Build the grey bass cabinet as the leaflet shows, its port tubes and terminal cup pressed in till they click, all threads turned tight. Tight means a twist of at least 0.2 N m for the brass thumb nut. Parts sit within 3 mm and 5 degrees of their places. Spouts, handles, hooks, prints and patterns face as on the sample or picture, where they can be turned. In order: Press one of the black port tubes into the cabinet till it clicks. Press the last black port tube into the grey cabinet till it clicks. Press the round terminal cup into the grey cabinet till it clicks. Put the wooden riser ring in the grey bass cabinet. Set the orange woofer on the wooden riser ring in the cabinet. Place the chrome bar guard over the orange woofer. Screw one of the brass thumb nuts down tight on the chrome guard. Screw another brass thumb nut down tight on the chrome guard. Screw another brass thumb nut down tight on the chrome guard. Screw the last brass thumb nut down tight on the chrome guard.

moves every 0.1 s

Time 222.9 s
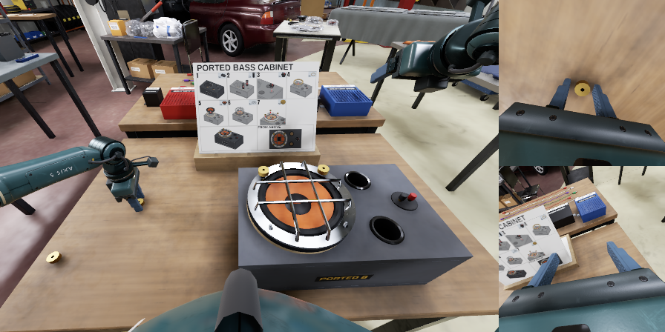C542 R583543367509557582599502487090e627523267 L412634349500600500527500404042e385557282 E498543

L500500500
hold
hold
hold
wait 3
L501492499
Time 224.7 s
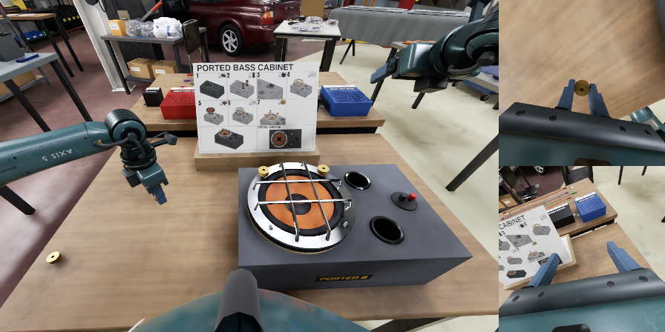C542 R583543367510557582599501487090e627523267 L441608335500600500569500428026e385548285 E498543

L538475481500482500500
L538475482499481500500
L538475482499481499500
L538475481500482499500
L537475481500482500500e522488518
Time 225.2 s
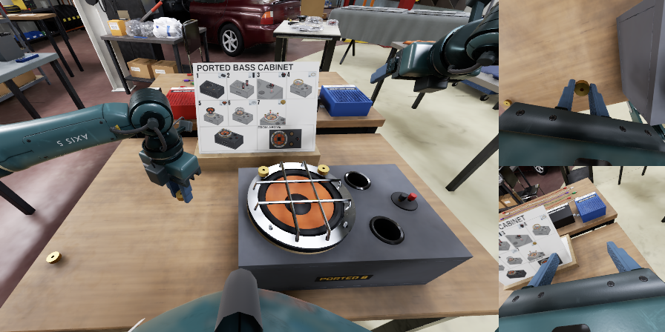C542 R583543367510557582599501487090e627523267 L460595326500600500588500453026e394545293 E498543

L537476482499482500500e526487519
L538476482499482500500e528487519
L539478481500482500500
L539480480500482500500
L540484480500481500500
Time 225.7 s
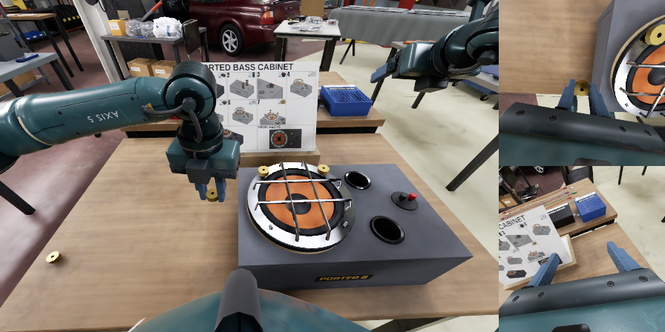C542 R583543367509557582599502487090e626523267 L483581314500600501599500489026e410537303 E498543

L541488480500481500500
L542492480500482500500
L542496480499483499500
L535502483500485499500
L526507487500489500500
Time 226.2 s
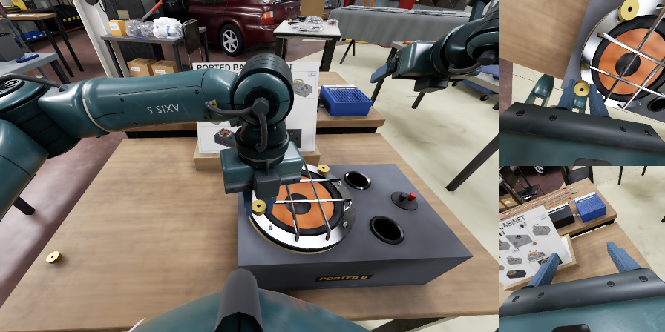C542 R583543367510557582599502487090e626523267 L505578304500600501598500521026e431533309 E498543

L514510494500494500500
L504510499
L500506500
hold
hold
hold
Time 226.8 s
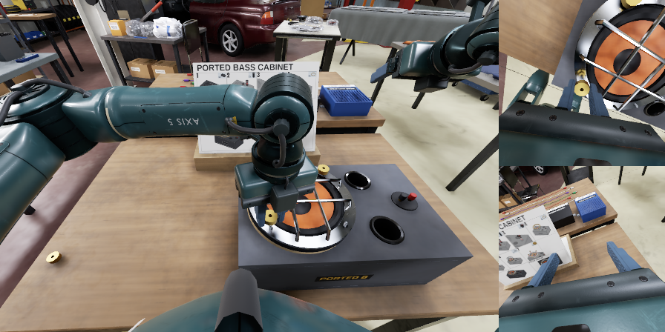C542 R583543367509557582599502487090e626523267 L509582302500600501596500526026e435535310 E498543

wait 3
L500501500
L501503500
L501505500
L501505500
L501505499
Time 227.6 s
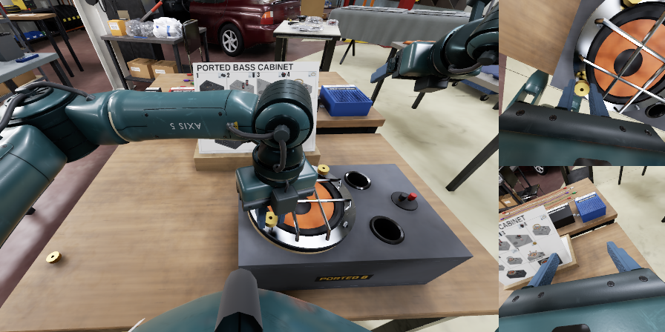C542 R583543367509557582599502487090e627523267 L509584302500600501596500526026e435536310 E498543

L501505499
L500505500
L500505500
L500504500
L500504501
